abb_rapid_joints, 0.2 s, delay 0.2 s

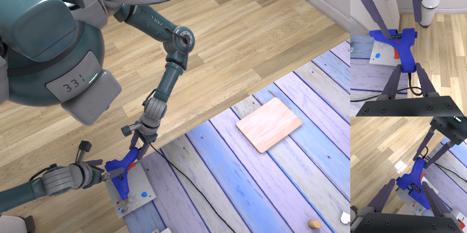R joints 30 56 -69 125 -117 61 -50, 200 -97 124, -6 44 -90, 94 33 10, 76. L joints 43 34 -89 104 -118 48 -34, 216 0 79, -9 -50 -86, -98 19 -1, 40. Torso joints 643. Camera 503 -78 865, -31 32 -90, 76 65 -3
T_ROB_R: MoveAbsJ [30.3,56.4,-69.2,124.6,-116.9,60.8,-50.4], vmax, fine, tool0;
T_ROB_R: g_MoveTo 75.6;
T_ROB_L: MoveAbsJ [43.0,34.5,-89.3,103.8,-117.7,48.4,-34.3], vmax, fine, tool0;
T_ROB_L: g_MoveTo 39.8;
Set_torso [642.8];

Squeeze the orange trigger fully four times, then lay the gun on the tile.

T_ROB_R: MoveAbsJ [26.8,76.7,-66.3,122.7,-98.4,50.6,-73.6], vmax, fine, tool0;
T_ROB_L: MoveAbsJ [45.1,18.3,-89.4,72.8,-94.1,51.0,-67.3], vmax, fine, tool0;
T_ROB_L: g_MoveTo 30.3;
